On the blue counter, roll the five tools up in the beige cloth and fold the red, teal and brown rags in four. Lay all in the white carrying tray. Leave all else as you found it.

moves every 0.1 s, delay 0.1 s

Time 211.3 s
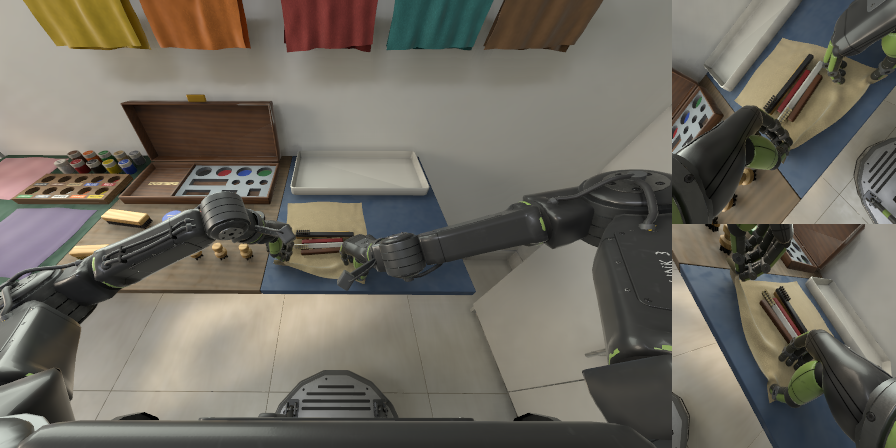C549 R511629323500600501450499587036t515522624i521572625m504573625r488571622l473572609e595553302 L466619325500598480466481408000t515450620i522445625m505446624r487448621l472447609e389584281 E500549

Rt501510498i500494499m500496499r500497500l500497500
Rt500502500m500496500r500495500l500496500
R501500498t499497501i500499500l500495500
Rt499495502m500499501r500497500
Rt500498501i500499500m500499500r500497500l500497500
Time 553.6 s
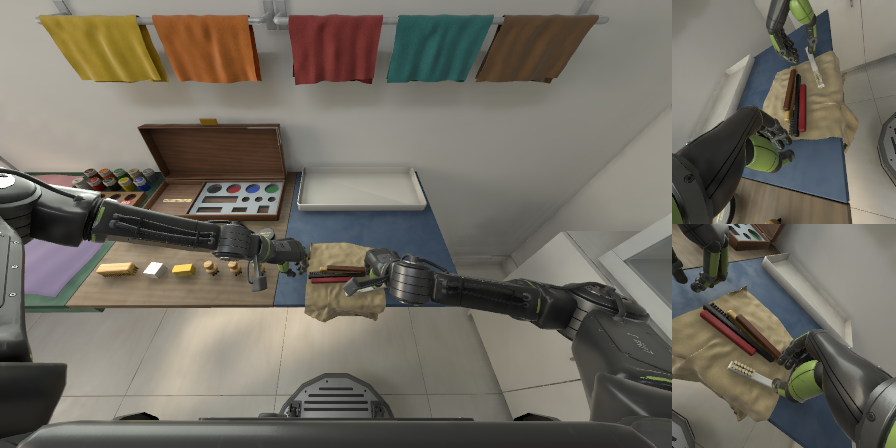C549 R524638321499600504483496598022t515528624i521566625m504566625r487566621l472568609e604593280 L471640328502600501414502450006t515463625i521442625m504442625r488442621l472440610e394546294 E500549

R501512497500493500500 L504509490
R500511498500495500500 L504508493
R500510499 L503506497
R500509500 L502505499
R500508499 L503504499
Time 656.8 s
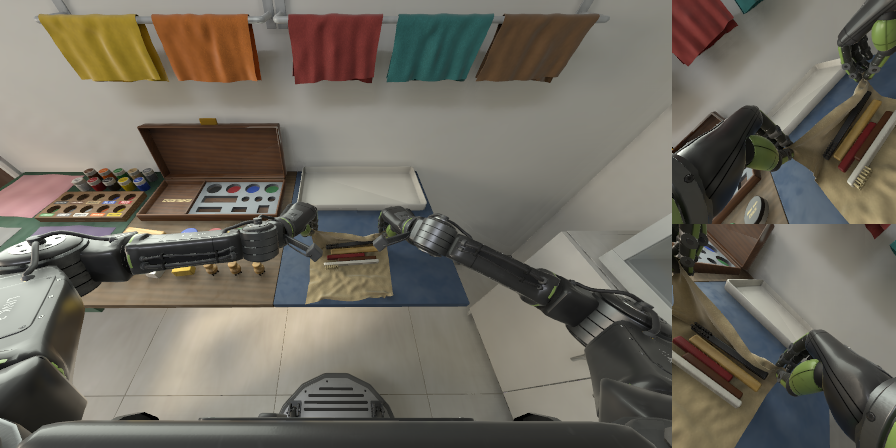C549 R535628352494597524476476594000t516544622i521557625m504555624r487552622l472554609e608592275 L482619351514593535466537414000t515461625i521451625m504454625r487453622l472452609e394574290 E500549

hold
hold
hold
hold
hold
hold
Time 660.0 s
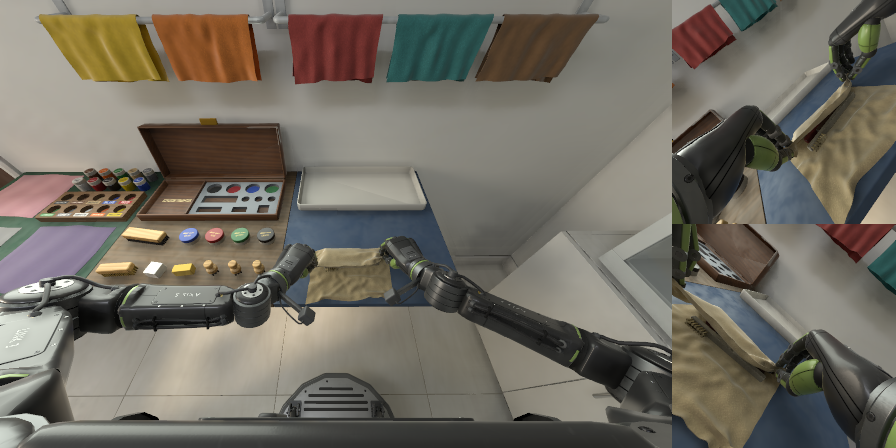C549 R535639338485590542470456584000t516544622i521557625m504555624r487552622l472554609e614598257 L482635331521587544463549421000t515461625i521451625m504455625r487453622l472452609e389587279 E500549

R500508496502499501500 L500511495501501500500
R500508497 L500512496
R500508498 L500512497
R500507498 L500511498
R500506498 L500508499
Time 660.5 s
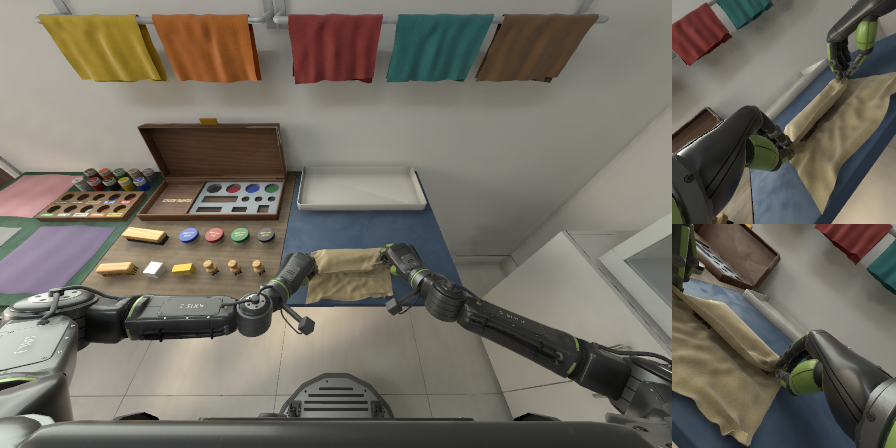C549 R536644337483588544469453583000t516544622i521557625m504555624r487552622l472554609e614600254 L482642329521587545462550422000t515461625i521451625m504455625r487453622l472452609e390591276 E500549

L500504499
hold
R499499499 L499499499
hold
hold
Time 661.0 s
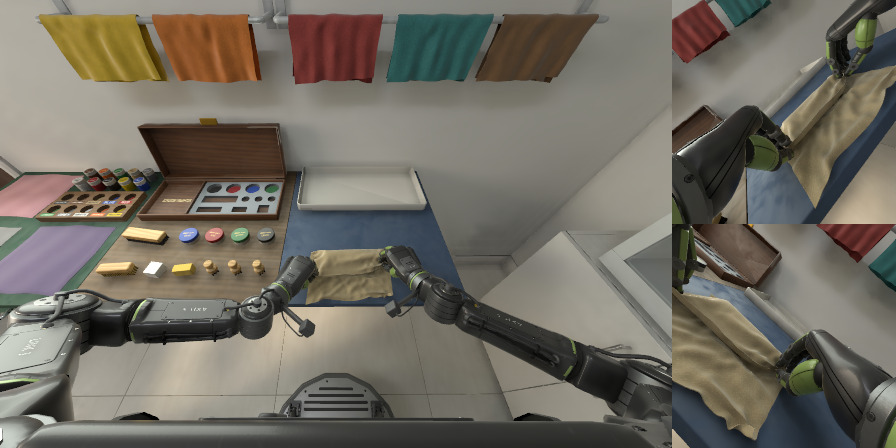C549 R535646336483588544469453583000t516544622i521557625m504555624r487552622l472554609e614601253 L482644329521587545462550422000t515461625i521451625m504455625r487453622l472452609e390592276 E500549

hold
hold
hold
hold
hold
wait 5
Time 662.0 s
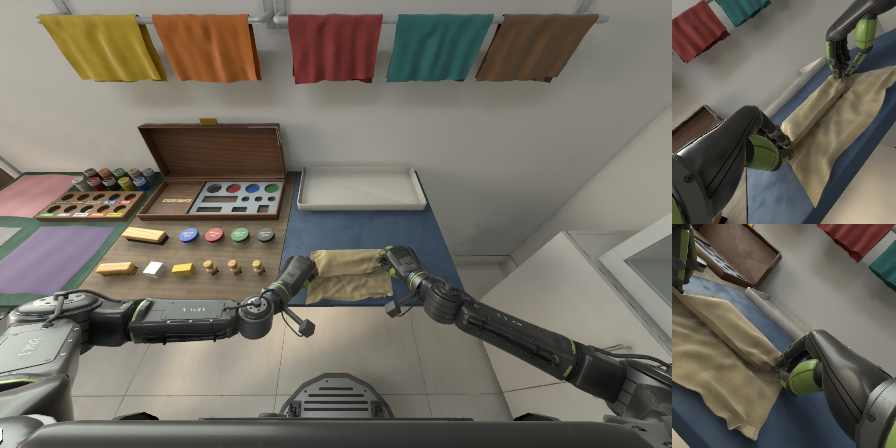C549 R535646336483588544469453583000t516544622i521557625m504555624r487552622l472554609e614601253 L482644329521587545462550422000t515461625i521451625m504455625r487453622l472452609e390592276 E500549

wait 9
Rt501507497i499492497m500499499r500502500l500502501 Lt501485494i499507497m501500499r500497500l500496500
Rt500496501i500500499m500504500r500508500l499507501 Lt500496498i500496500m500491500r500489501l499490501
Rt499488502i500505500m500508501r500511500l500509500 Lt500506500i499494499m500485501r500487500l499484501
Rt499486502i500506500m500508501l500506499 Lt500507500i500486501m500487500r501491499l500489500
Rt499490502i500506501r500505500l501506500 Lt500508500i500485500m500491500r500493500l501495499
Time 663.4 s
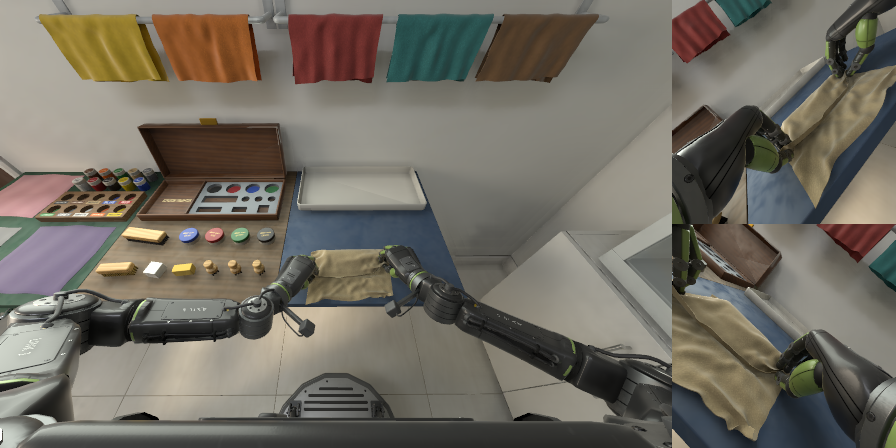C549 R535646336483588544469453583008t515537623i521560625m504560625r487560622l472561609e614601253 L482644329521587545462550422003t515464624i521448625m504443625r487442622l471439610e390592276 E500549

Rt500496501l501504500 Lt500504500i500491500m500496500r500496500l501498499
Ri500501500 Lt500501500i500499500
hold
hold
R500499499
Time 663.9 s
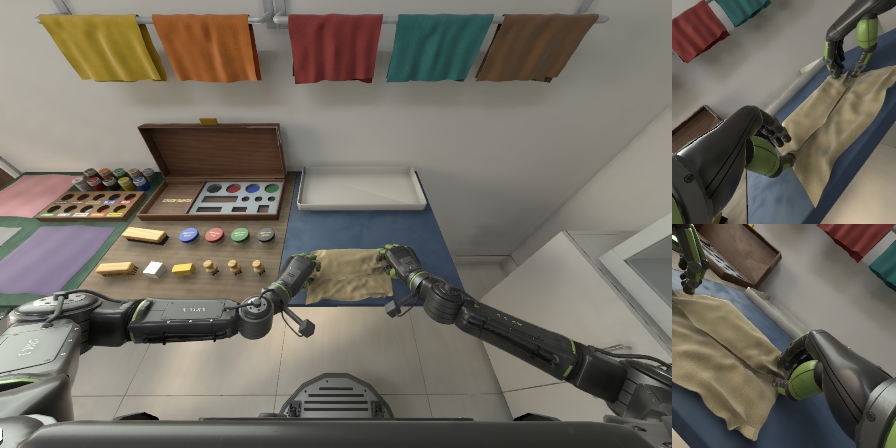C549 R535646336483588544469453583019t515530625i521564625m504564625r487563622l473566609e614601253 L482644329521587545462550422017t515469624i521437626m504438625r487437621l472435609e390592276 E500549

R501498496 L499498496
R502497493 L498497493
R503496489 L496497489e496498497
R503495487t500496500i500504500m500503500r500504500l500504500 L495496487t500504500i500495500m500495500r500495500l500495500e494497496
R504494486 L494493489e493495495
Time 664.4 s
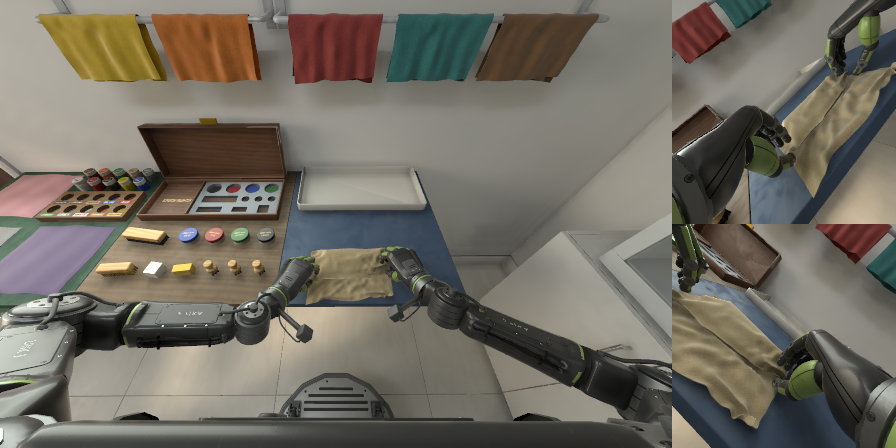C549 R536644333483588544469453583019t515530625i521564625m504564625r487564622l473566609e615600251 L481643326521587545462550422017t515469624i521438626m504437625r487437621l472435609e389592274 E500549

R503491487500498500500m500503500 L494491490499501500500t500504500
R504489488500496500500 L495490490499503500500
R504488488500495500500 L494489491499504501500
R504487487500495500500 L494488490498504501500
R504488485500494500500t500496500i500504500m500504500r500505500l500504500 L494489489498503501500t500504500i500496499m500496500r500496500l500496500
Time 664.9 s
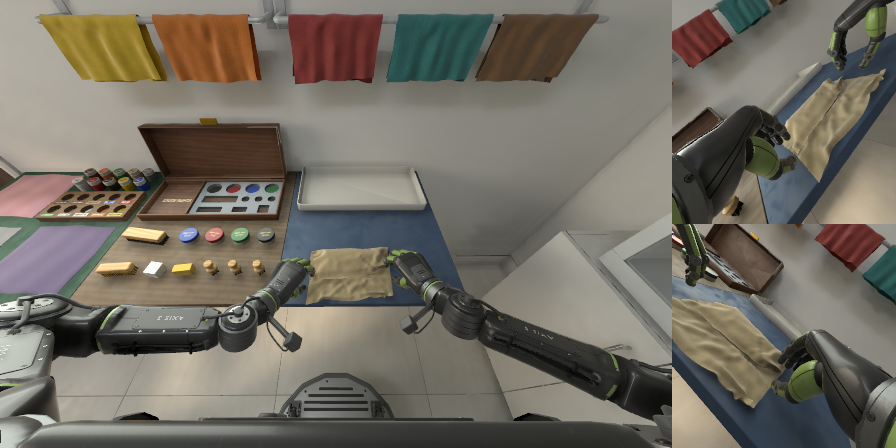C549 R539640326481588543464453581026t515526625i521568625m504567625r487567622l473570609e620594248 L478639321522588543459548423026t515474624i521433626m504433625r487432621l472431609e384588272 E500549

R504491483500493500500 L494491487499503500500
R503493481500492500500r500503500 L495492485500503500500i500497500
R503495481500493500500 L496494485500503500500
R502495483500494500500 L496495487
R501497490 L498497492
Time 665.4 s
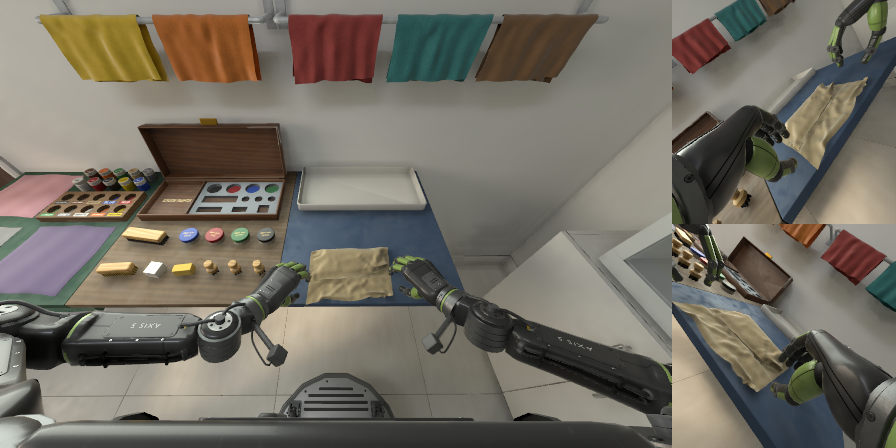C549 R540636317475588540454453576034t515523624i521571625m504571625r487572622l473573609e626584243 L476635314524588540454547424034t515477624i521429625m504429625r487428622l472427609e379583267 E500549

R500499496
hold
hold
R500499500
hold
L499499499
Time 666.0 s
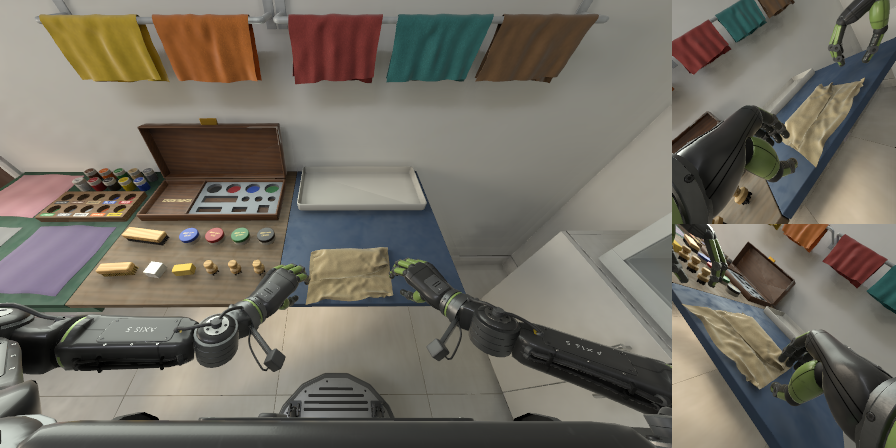C549 R540635316475588540453453575034t515523624i521571625m504571625r487572622l473573609e627582242 L475634313524588540454547424034t515477624i521429625m504429625r487428622l472427609e379583266 E500549

R500499500
hold
hold
R498500501498502499500t500504500i500495500m500495500r500496500l500496500 L502502498501498500500
R496501501495505497500t501506499i500498500m500499500 L505505497501495500500
R495502500492507496500t500504500i500496500m500497500 L506507496501492499500e513517507
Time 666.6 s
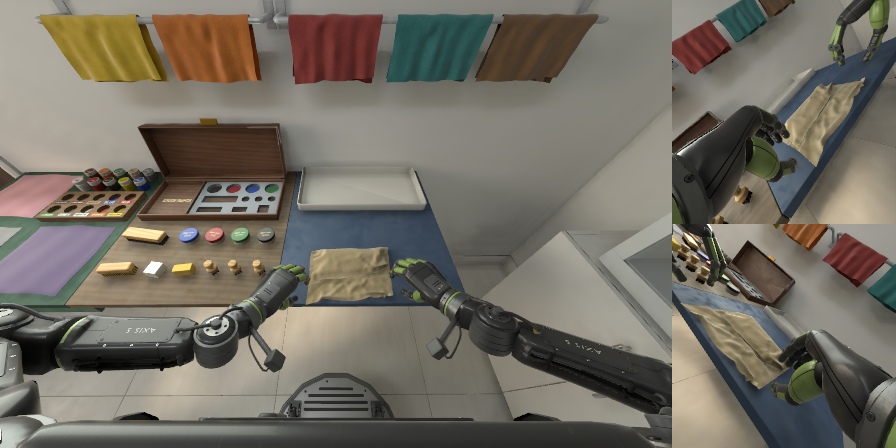C549 R540636316476589539454454576032t515523625i521570625m504570625r487571622l473573609e627582243 L476635312524588541455547424034t515477624i521429625m504429625r487428622l472427609e379584266 E500549

R494503500490508496500t500507499 L507508495501490499500
R493503500489509496500t500499500i500499500m500499500 L508509495501490500500
R492503500488510495500m500499500e487516522 L509509495501490500500
R492503500488510495500t500497501 L508510495501490500500
R493504501489510495500 L507510495501491500500
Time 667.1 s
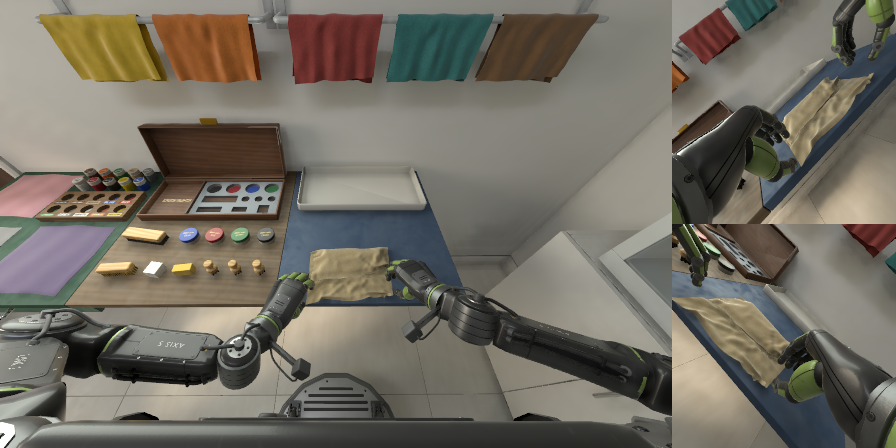C549 R538638316488596524464473589025t515528624i521567625m504568625r487568622l472570609e622589252 L479639310517587546469549418034t515477624i521429625m504429625r487428622l472427609e388595269 E500549

R493505500490509496500 L505509496501494500500
R494505500491507496500 L503509497501496500500
R496505500494505497500 L502509498
R497505500496504498500 L501509499
R499507499 L500509499
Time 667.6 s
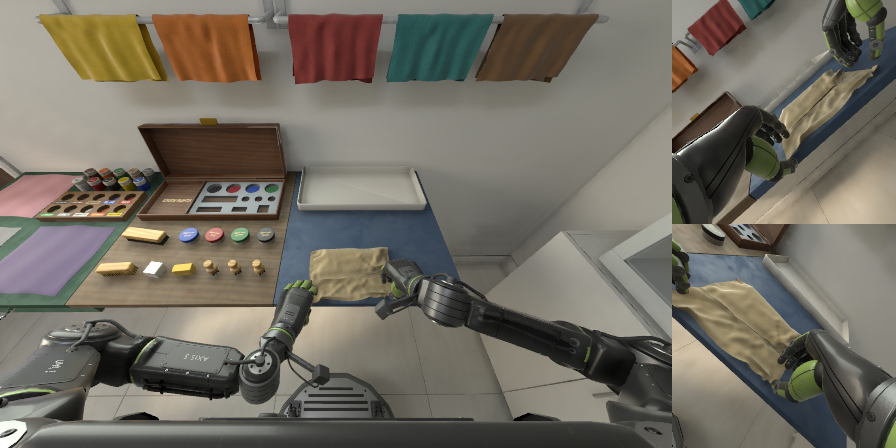C549 R535641316498600508477491597026t515527625i521567625m504567625r487568622l472570609e614597260 L482645309512587548478550416034t515477624i521429625m504429625r487428622l472427609e394604268 E500549

R500509499 L499509499
R500510499 L500507499
R499510500 L500504499
R499508500 L500501499
R500505499t500505500i500495500m500495500r500495500l500495500 Lt500494500i500505500m500506500r500505500l500505500
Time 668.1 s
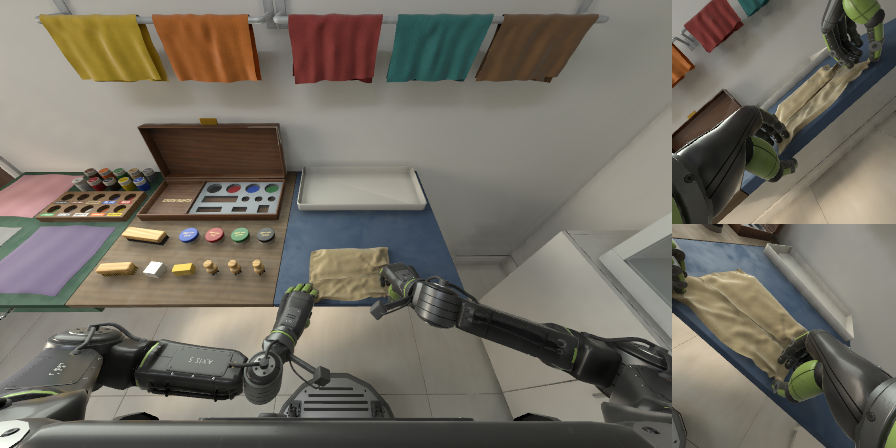C549 R535646316499600507479493597026t515527625i521567625m504567625r487568622l472570609e612600260 L482650309512587548478550416034t515477624i521429625m504429625r487428622l472427609e395605267 E500549

R500502499 Lm500510500
Rt500502500i500499500m500499500r500494500l500494500 L499499498i500506500m500505500r500505500l500505500
Rt501511497i500496499m500498499r500494500l500494500 L499500496t500496500i500506500m500506500r500505500l501505500e500499501
Rt501503499i500498500m500499500r501500500l501500500 L499500495t500496500r500505500e500500501
Rt500502500r500502500l500502500 L500499495t500498499i500502499m500503499r500507500l500506500e500501499
